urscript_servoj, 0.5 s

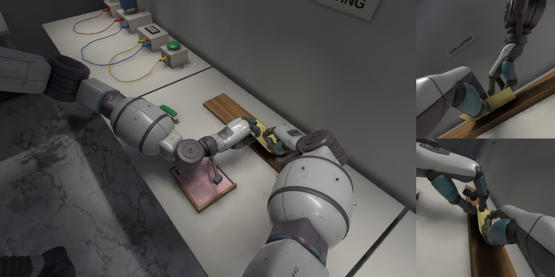R joints 73 32 -64 59 101 -46 -57, 865 -158 798, 8 16 -98, 48 86 18, 0, tips 44 96 117, 40 134 151, 8 50 80. L joints 69 19 -89 84 -39 -68 104, 824 -81 843, 77 -2 -64, -64 2 -77, 0, tips 22 -48 153, 24 -71 155, 9 -54 93. Torso joints 512. Base. Camera 366 -424 1453, 41 53 -75, 79 -61 0
servoj([1.2769, 0.5644, -1.1167, 1.0328, 1.7701, -0.8082, -0.9963]) # right
rq_move(255) # right
set_thumb([0.044, 0.096, 0.117]) # right
set_index([0.040, 0.134, 0.151]) # right
set_middle([0.008, 0.050, 0.080]) # right
servoj([1.2054, 0.3253, -1.5478, 1.4607, -0.6859, -1.1870, 1.8182]) # left
rq_move(255) # left
set_thumb([0.022, -0.048, 0.153]) # left
set_index([0.024, -0.071, 0.155]) # left
set_middle([0.009, -0.054, 0.093]) # left
set_torso([0.512])
set_base([0.000, 0.000, 0.0000])

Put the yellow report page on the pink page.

servoj([1.2969, 0.6623, -1.0735, 1.0549, 1.8221, -0.8982, -1.0460]) # right
set_index([0.040, 0.135, 0.150]) # right
set_middle([0.008, 0.049, 0.081]) # right
servoj([1.1858, 0.3103, -1.5121, 1.4744, -0.6732, -1.2594, 1.8522]) # left
set_thumb([0.021, -0.056, 0.154]) # left
set_index([0.025, -0.063, 0.155]) # left
set_base([0.000, 0.000, -0.0001])
